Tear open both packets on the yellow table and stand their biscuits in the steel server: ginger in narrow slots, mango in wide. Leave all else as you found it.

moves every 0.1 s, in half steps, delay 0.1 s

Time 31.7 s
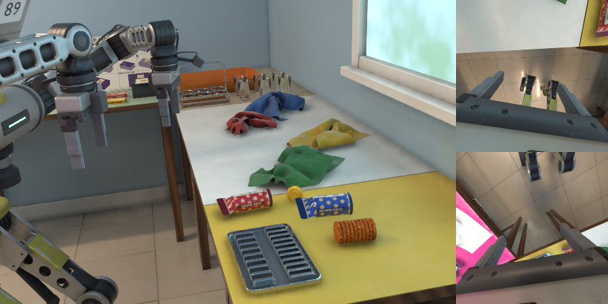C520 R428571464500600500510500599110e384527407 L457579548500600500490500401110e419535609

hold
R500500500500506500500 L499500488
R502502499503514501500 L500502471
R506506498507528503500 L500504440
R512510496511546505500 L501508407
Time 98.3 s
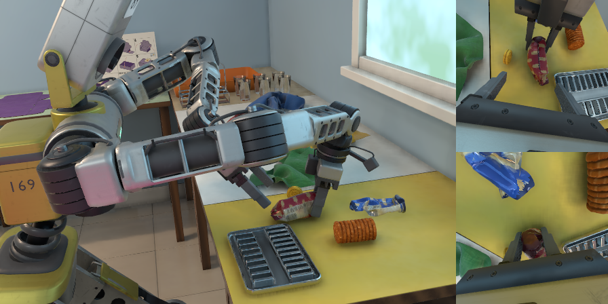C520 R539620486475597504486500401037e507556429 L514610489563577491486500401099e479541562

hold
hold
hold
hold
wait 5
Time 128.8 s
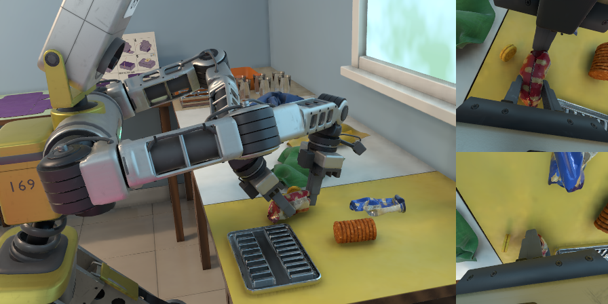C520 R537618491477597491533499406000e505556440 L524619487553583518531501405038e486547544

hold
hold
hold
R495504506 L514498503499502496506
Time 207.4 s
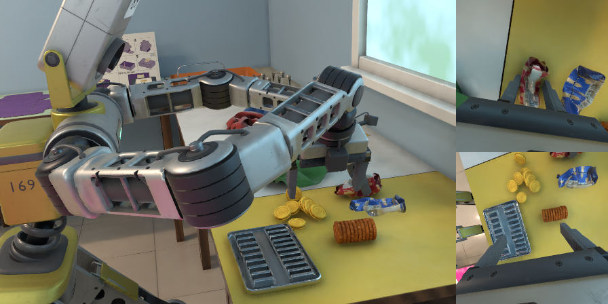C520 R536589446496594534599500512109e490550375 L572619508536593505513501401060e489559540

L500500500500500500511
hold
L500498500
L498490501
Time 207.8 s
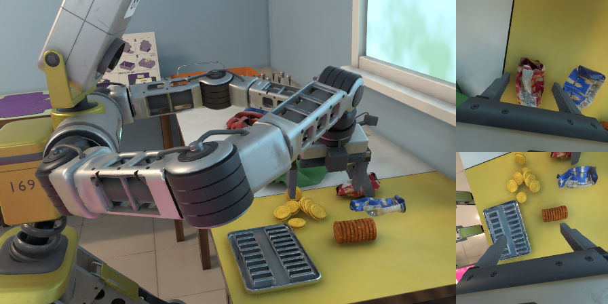C520 R536589446496594534599500512109e490550375 L572619508536593505513501401086e489559540

L497480499
L497460499
L494444499
L493434500e493458505
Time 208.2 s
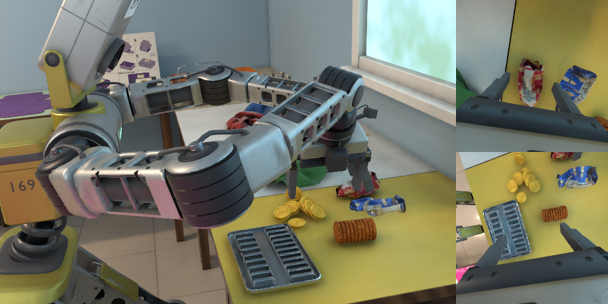C520 R536589446496594534599500512109e490550375 L571613508537593505513501401086e489557540

L492438498
L494452499
L497472499
L500486500
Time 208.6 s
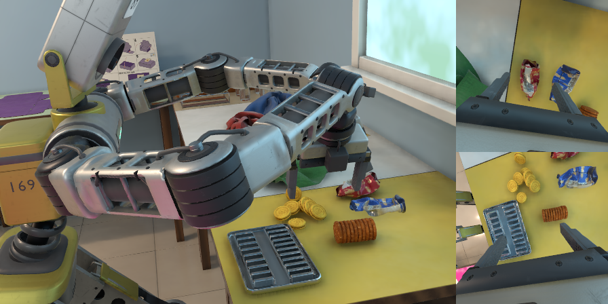C520 R536589446496594534599500512109e490550375 L570601507537593505513501401086e487550541

hold
L500500500
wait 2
L490498510499498503524
L473492521498498508500
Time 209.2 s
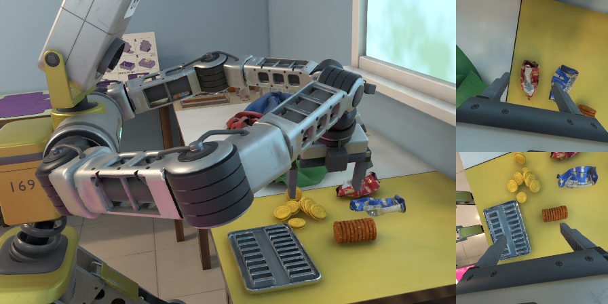C520 R536589446496594534599500512109e490550375 L570600508536593505513501401086e487549541

L448480541497498517500
L425474557495496525500
L414468569494494531500
L408468571496496532500e465476573
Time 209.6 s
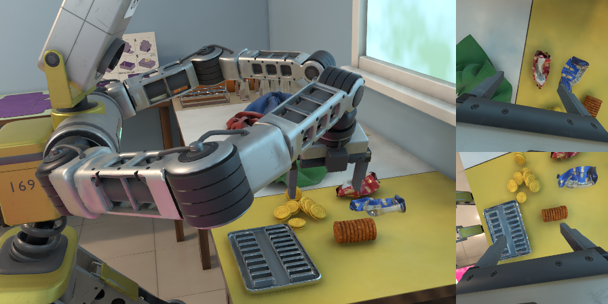C520 R536589446496594534599500512109e490550375 L560597515526596504515500401110e484546552

L408466571496496532500e462476568
L408466571496496532500e461482563
L410468570494496533500e460488559
L415470566494496531500
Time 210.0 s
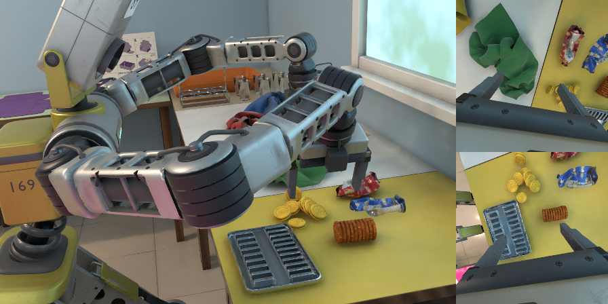C520 R536589446496594535599500512109e490550375 L540590530504600501518500402110e476541566

L436476549496496522500
L460484530497498514500
L482494512
L495498506501500504500
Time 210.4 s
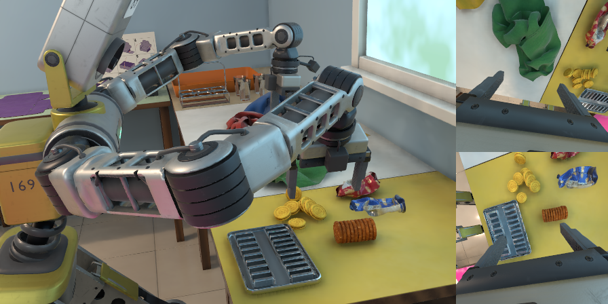C520 R536589446496594534599500512109e490550375 L526585540488599497520500402110e470540575

hold
hold
hold
R500502510496504501460 L497498514
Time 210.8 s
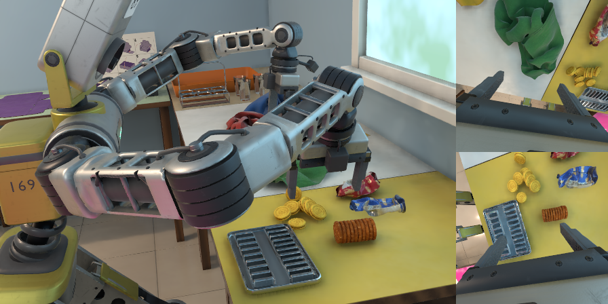C520 R536589446496594534599500512109e490550375 L526584541486599497520500402110e470540575

R498508526493506500460 L493496532
R494516558488510501460e526484541 L488490564
R492524583484514501470e538478566 L484486589
R490528602483516500500e544478584 L479484604
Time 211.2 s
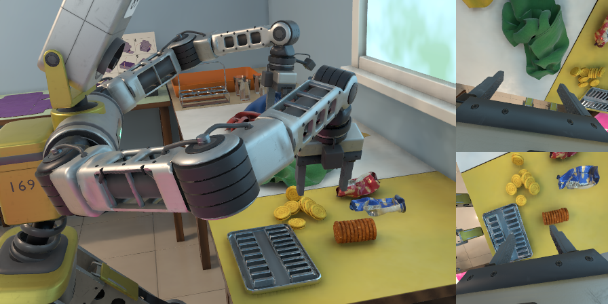C520 R536591452497595530600501507069e493548379 L524583548486599497520500402110e467541579

R489530607483516500500e543482597 L479486600
R490530609483516500500e539484609 L483488575
R490532609483516500500e531486619 L490494546
R489532607484518501500 L498496521
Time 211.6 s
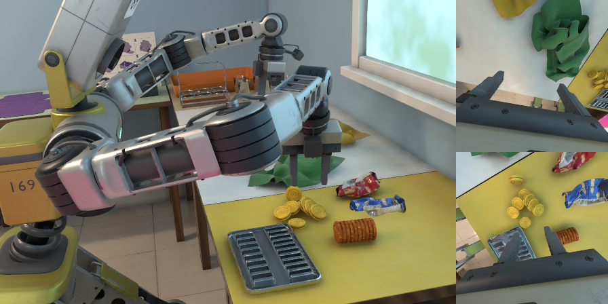C520 R533597474499599517600501496049e502544400 L520580568486599497520500402110e459541586

R489530607484516501500
R489530604484514501500 L500500500
R489532597486514500500
R492528569490510500500
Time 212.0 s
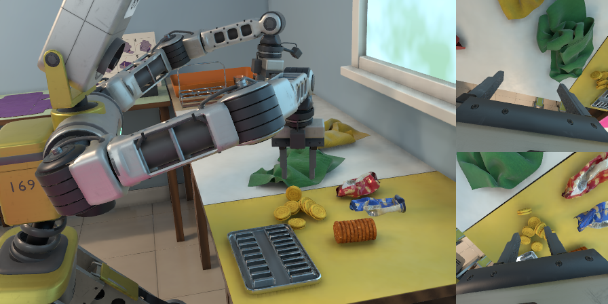C520 R531604497499600504599501484049e505544428 L520580570486599497520500402110e458541587

R496520539
R500510514499502498500
R501504504
hold
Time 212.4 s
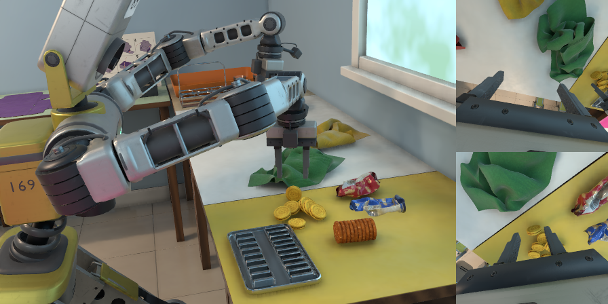C520 R530608507500600499598500479049e503547441 L520580570486599497520500402110e458541587

hold
hold
R502512499502498499500
R502526499503496501500
R501538497
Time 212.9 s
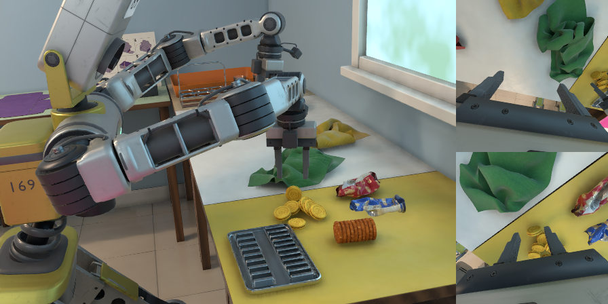C520 R530609507500600500598500479049e503547441 L520580570486599497520500402110e458541587

R501540497
R499534498
R499522498
R500512500
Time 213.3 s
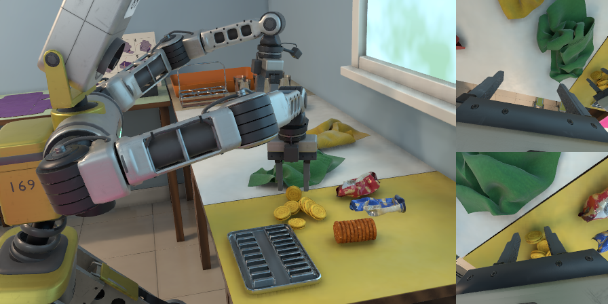C520 R530617507500600500598500480049e505551440 L520580570486599497520500402110e458541587

hold
R500500500
R500500500500498500485
hold
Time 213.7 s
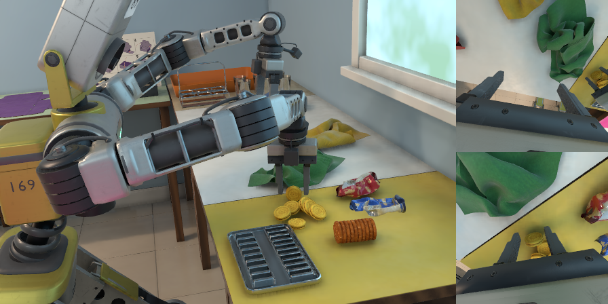C520 R530618507500600500598500480049e505552440 L520580570486599497520500402110e458541587

R500500500500500500500
hold
hold
hold
R501488502
